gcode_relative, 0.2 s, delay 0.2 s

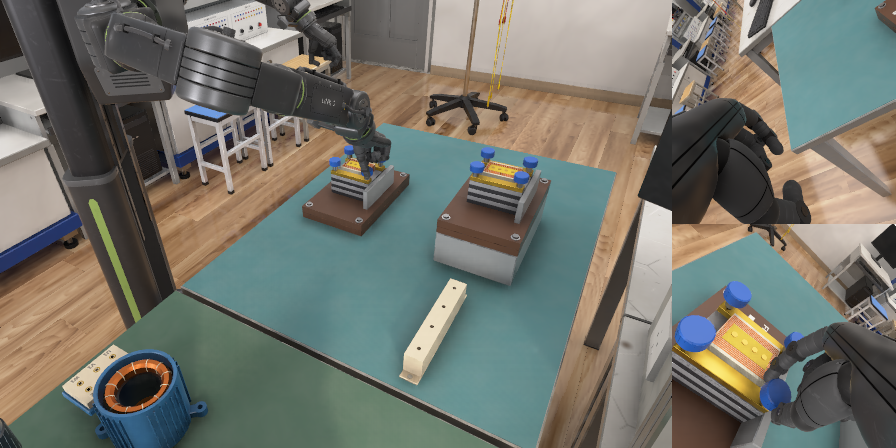R 498 -182 109, -1 1 -100, 65 76 0, 3, tips 3 28 105, 24 51 106, 6 37 59, -8 34 54, -18 32 49. L 453 289 181, 0 0 -100, -93 38 0, 16, tips 14 -20 90, 14 -59 92, 5 -36 62, -8 -34 55, -18 -33 50. Base. Camera 354 -1074 617, 7 81 -58, 99 -11 -3

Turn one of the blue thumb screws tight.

T1 G91 G1 X0.0 Y0.0 Z0.0 A0.0 B0.0 C0.0 S0.0
T1 M100 (thumb) 0.7 1.2 -1.8
T1 M100 (index) -0.9 -0.1 -0.3
T2 G91 G1 X0.0 Y0.0 Z0.0 A0.0 B0.0 C0.0 S15.4
